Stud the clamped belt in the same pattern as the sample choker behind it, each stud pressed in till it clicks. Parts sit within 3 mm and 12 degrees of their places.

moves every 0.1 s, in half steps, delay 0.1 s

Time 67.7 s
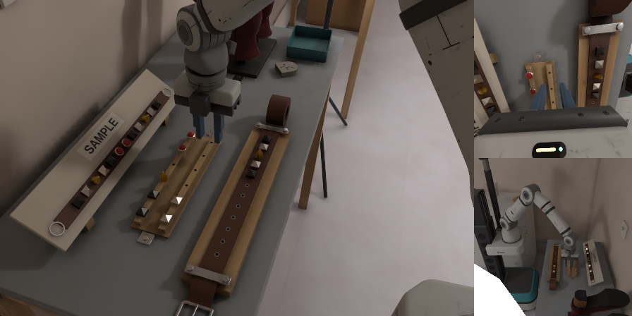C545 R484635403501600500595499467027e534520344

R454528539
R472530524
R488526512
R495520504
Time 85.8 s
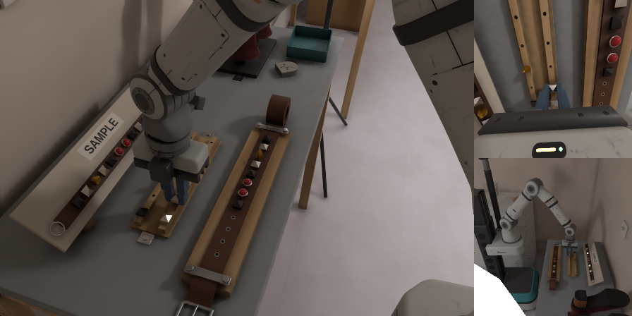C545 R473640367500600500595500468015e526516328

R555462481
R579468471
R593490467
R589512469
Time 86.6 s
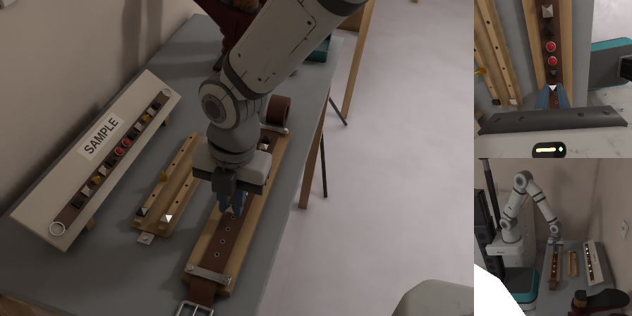C545 R498639358500600500595500468015e541505322

R500516500
R500512500
hold
R500502500
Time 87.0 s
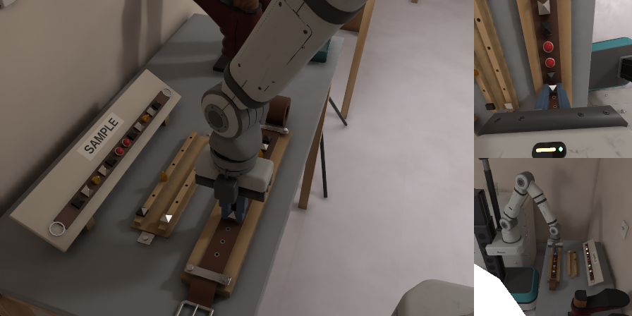C545 R498641358500600500595500468015e540506323

hold
hold
R500500500500500500512
hold
hold
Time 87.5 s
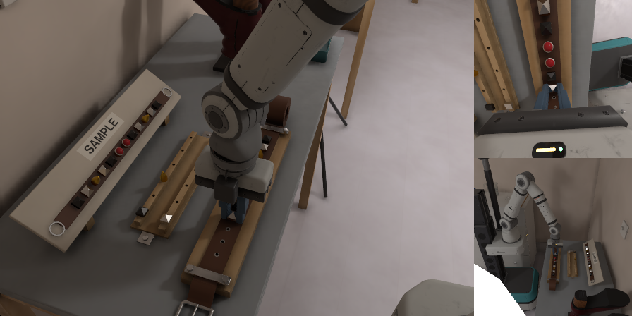C545 R498641358500600500595500468025e540506323

hold
R500494500
R500486500
R496476502
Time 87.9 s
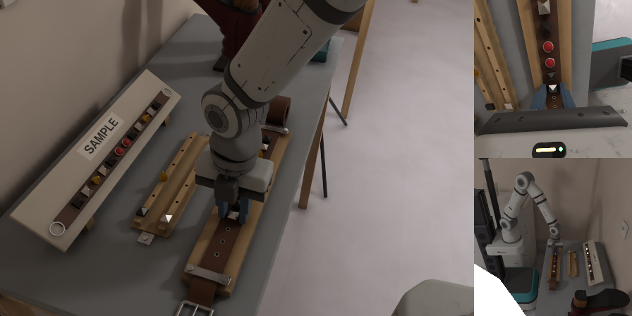C545 R498640358500600500595500468027e540506323

R490466507
R477470517
R460482528
R445496537
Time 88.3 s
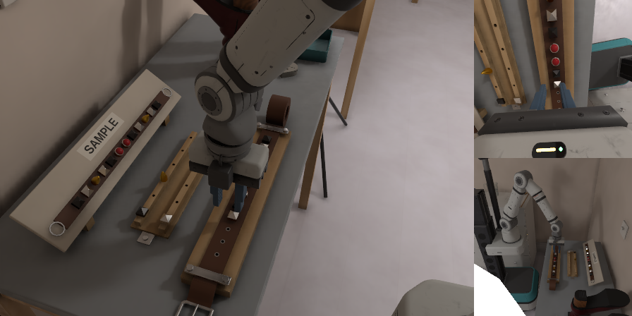C545 R494635361500600500595500468027e541505322

R435500544
R432500548
R428500549
R428500549
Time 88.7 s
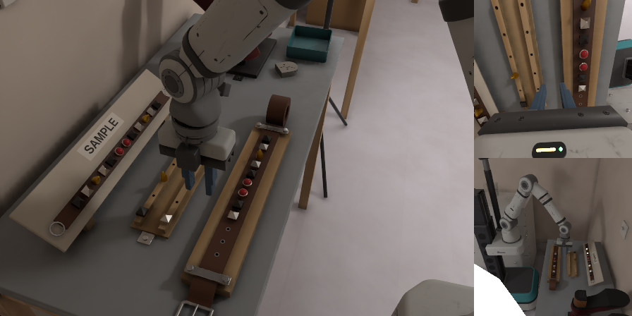C545 R482635369500600500595500468027e535510326

R432502548
R440508542
R452520534
R466528523
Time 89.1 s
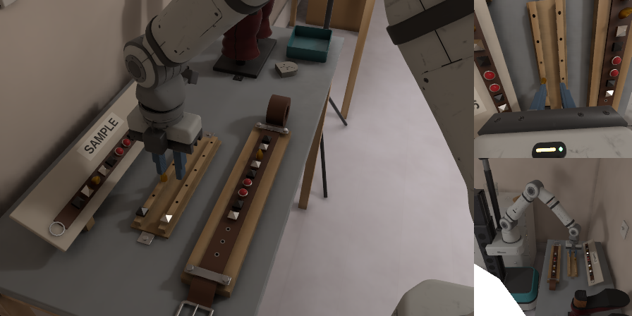C545 R468637379500600500595500468027e525520334

R484530512
R494526505
R499518503
R500510500
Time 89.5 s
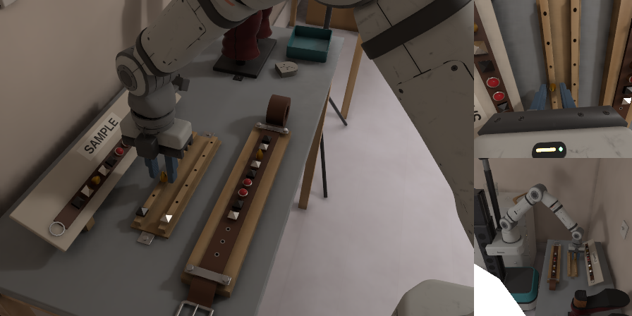C545 R465642380500600500595500468027e522523336

R502504499
hold
hold
R500500500500500500473
hold
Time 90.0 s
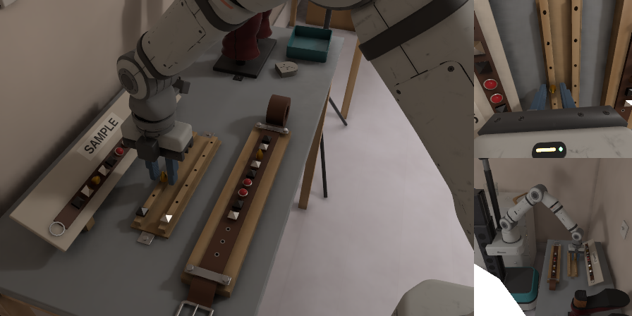C545 R466643380500600500595500468027e521524336

hold
hold
hold
hold
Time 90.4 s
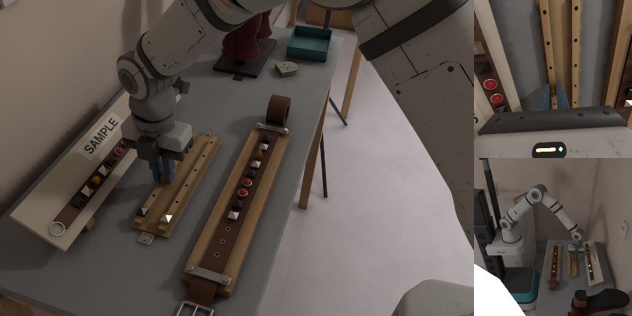C545 R466643380500600500595500468012e521524336

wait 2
R500490500
R502480499
R507468492
R518464483
R534462469
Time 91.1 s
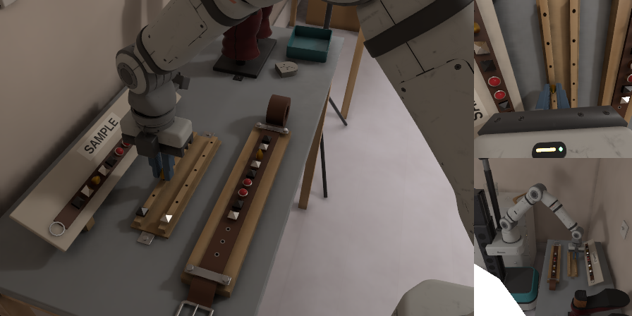C545 R466639380500600500595500468012e524520334

R549466455
R563478441
R572492433
R577500428
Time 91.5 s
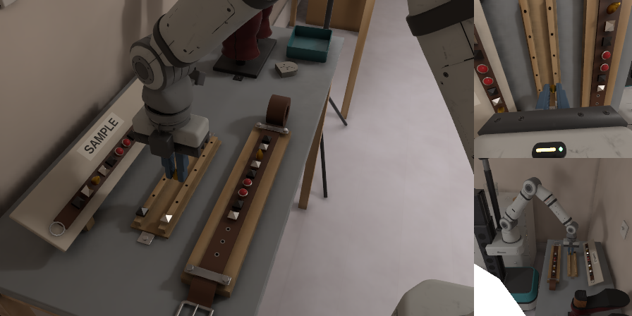C545 R477633370500600500595500468012e533511326

R575502429
R567510435
R558520446
R541526461
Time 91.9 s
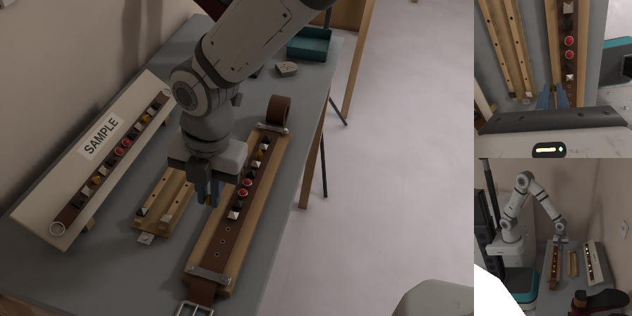C545 R490634357500600500595501468012e540505320

R528526476
R512522488
R505520496
R500516500
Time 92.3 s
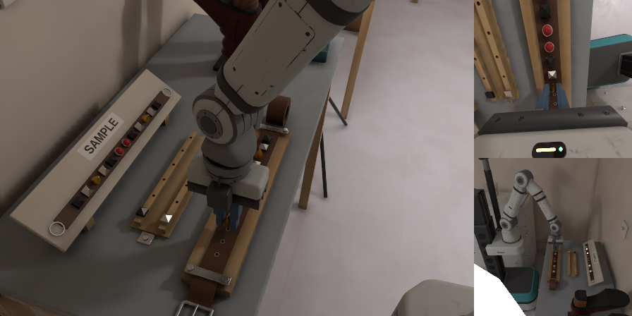C545 R496639351500600500595500468012e540505319

R501512502
R498510501
hold
R500502500
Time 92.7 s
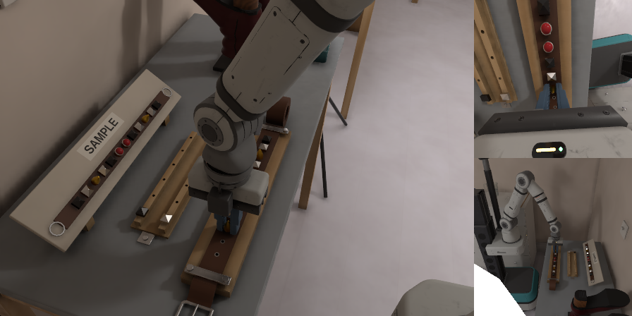C545 R496641351500600500595500468012e539506320

hold
hold
R500500500500500500515
hold
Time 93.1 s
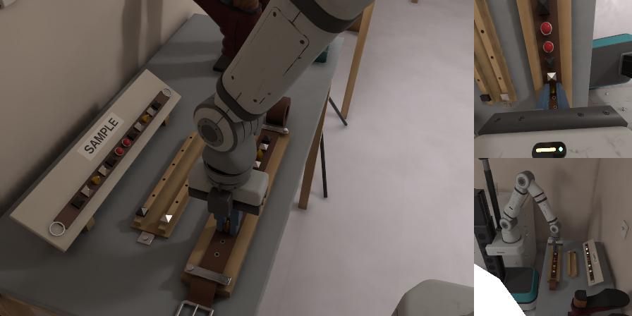C545 R496641351500600500595500468012e539506320

hold
hold
R500494500
R500486500
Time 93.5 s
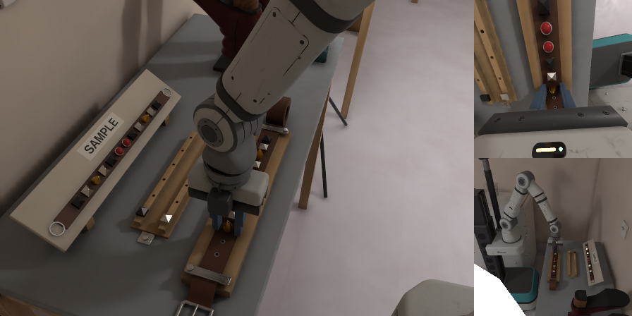C545 R496641351500600500595500468027e539506320

R496476502
R488466503
R471470505
R453482509
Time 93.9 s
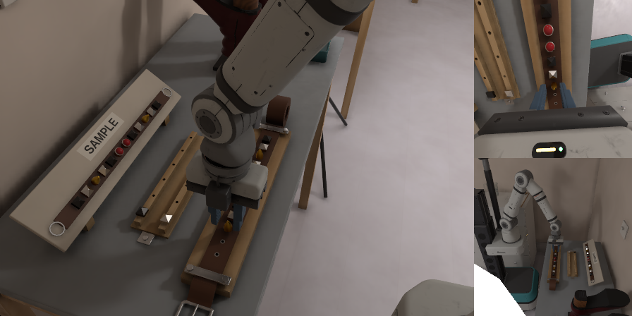C545 R495637352500600500595500468027e541504318

R434496511
R421502515
R419508516
R425520515
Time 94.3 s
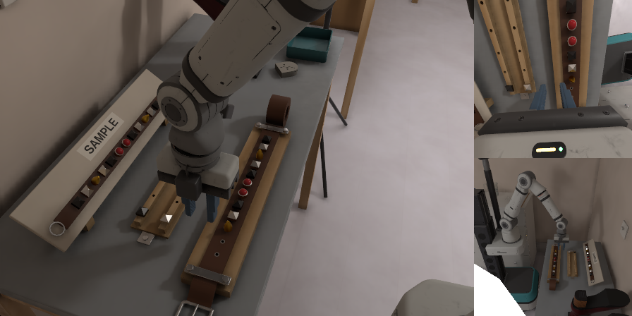C545 R483635354500600500595500468027e535507320

R443528511
R461532507
R478526504
R492518502
